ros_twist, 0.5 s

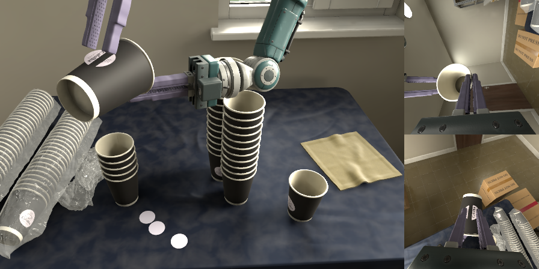R 392 8 1259, 49 -30 -82, -50 -86 2, 22. L 352 33 1158, 34 -94 8, 10 -4 -99, 5. Camera 809 120 1433, -78 3 -63, 5 100 -1

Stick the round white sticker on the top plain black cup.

right_twist: {linear: {x: 0.023, y: -0.013, z: -0.005}, angular: {x: 0.00, y: 0.20, z: -0.10}}
right_gripper: {position: 0.021}
left_twist: {linear: {x: 0.000, y: 0.000, z: 0.000}, angular: {x: 0.00, y: 0.00, z: 0.00}}
left_gripper: {position: 0.000}
